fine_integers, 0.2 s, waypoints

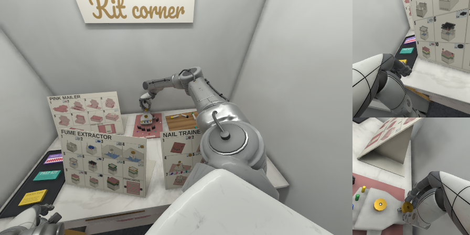R 754 -525 88, 0 0 -100, 91 42 0, 18, tips 16 32 134, 26 68 136, 7 65 135, -11 47 60. L 469 134 133, 0 0 -100, -100 0 0, 104, tips 9 10 133, 25 -112 135, 6 -113 135, -11 -113 131. Base. Head -53 41. Camera 107 -69 660, 45 -60 -66, -80 -61 0
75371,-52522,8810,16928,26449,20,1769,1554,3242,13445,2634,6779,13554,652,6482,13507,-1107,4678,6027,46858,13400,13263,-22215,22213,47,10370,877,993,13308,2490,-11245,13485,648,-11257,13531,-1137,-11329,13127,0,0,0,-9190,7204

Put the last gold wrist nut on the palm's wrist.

75188,-51841,8146,16983,26378,33,249,1251,4339,13177,2420,5885,13281,664,6308,13414,-1105,4655,6025,46894,13434,13240,-22215,22213,24,10370,876,993,13308,2490,-11245,13485,648,-11257,13531,-1138,-11329,13127,2,-4,-6,-9168,7211
